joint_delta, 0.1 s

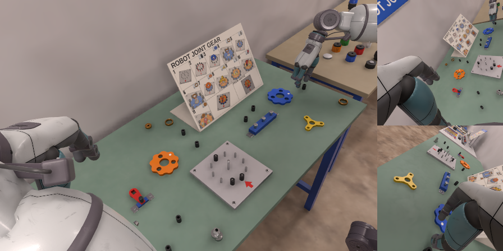R joints 112 89 -69 114 120 -71 -50, 571 -415 69, 0 1 -100, 31 95 1, 20, tips 21 30 153, 23 86 155, 8 54 93. L joints 149 60 -57 61 104 -115 -35, 669 560 479, 0 0 -100, -61 79 0, 119, tips 21 14 152, 30 -130 154, 6 -130 154. Torso joints 281. Base. Camera 380 644 820, 45 -56 -70, -83 -55 -9

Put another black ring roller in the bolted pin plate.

R481521498473506499461499t500499500i499500500m500500500 L500499500498499500499500t500500500 B500500500
